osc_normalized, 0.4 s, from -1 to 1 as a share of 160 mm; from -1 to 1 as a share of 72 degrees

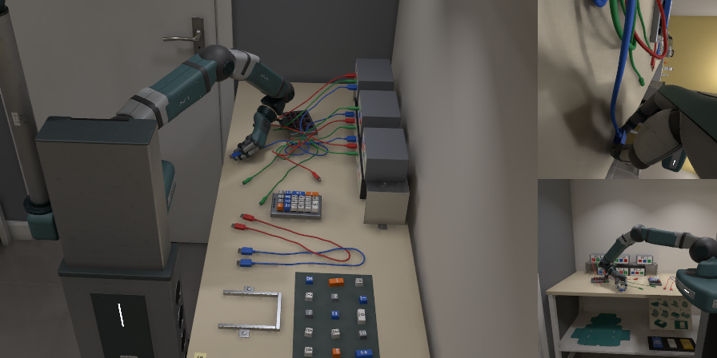R 427 -236 12, -13 75 -65, -99 -16 1, 7, tips 14 31 124, 15 63 125, 7 44 67. Base. Camera -1254 -426 1184, 80 5 -60, 6 -100 0

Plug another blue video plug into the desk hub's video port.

[-0.001, 0.000, 0.004, -0.091, -0.012, -0.043, 1.00, 0.000, 0.000, 0.000, 0.000, 0.000, 0.000, 0.001, 0.000, -0.014, 0.000, 0.000, 0.000]
